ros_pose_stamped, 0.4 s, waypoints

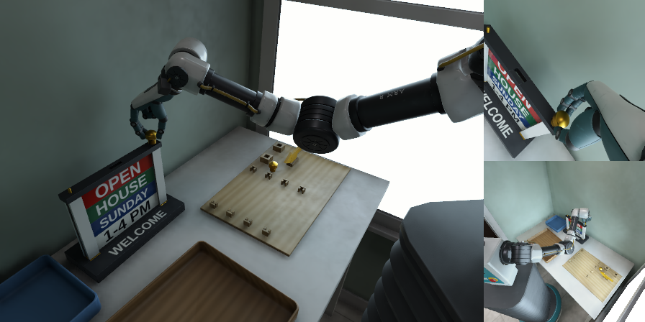R 570 -524 257, 0 0 -100, 96 -29 0, 21, tips 14 29 124, 24 66 125, 6 65 124, -10 40 63, -21 39 57. Base. Camera 438 218 698, -11 -81 -58, -99 11 3
pose: {position: {x: 0.5704, y: -0.5243, z: 0.2569}, orientation: {x: -0.804, y: -0.594, z: 0.001, w: 0.002}}
gripper: {position: 0.0213}
thumb: {thumb_x: 0.0143, thumb_y: 0.0293, thumb_z: 0.1239}
index: {index_x: 0.0239, index_y: 0.0661, index_z: 0.1253}
middle: {middle_x: 0.0061, middle_y: 0.0652, middle_z: 0.1241}
ring: {ring_x: -0.0097, ring_y: 0.0403, ring_z: 0.0631}
little: {little_x: -0.0209, little_y: 0.0393, little_z: 0.0566}
base: {forward: 0.0000, left: 0.0000, turn_left: 0.000}

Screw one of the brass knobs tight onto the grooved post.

pose: {position: {x: 0.5717, y: -0.5239, z: 0.2570}, orientation: {x: -0.981, y: -0.196, z: 0.002, w: 0.001}}
gripper: {position: 0.0066}
thumb: {thumb_x: 0.0177, thumb_y: 0.0487, thumb_z: 0.1174}
index: {index_x: 0.0221, index_y: 0.0548, index_z: 0.1221}
middle: {middle_x: 0.0063, middle_y: 0.0575, middle_z: 0.1213}
ring: {ring_x: -0.0097, ring_y: 0.0403, ring_z: 0.0591}
little: {little_x: -0.0209, little_y: 0.0400, little_z: 0.0529}
base: {forward: 0.0001, left: 0.0001, turn_left: 0.000}
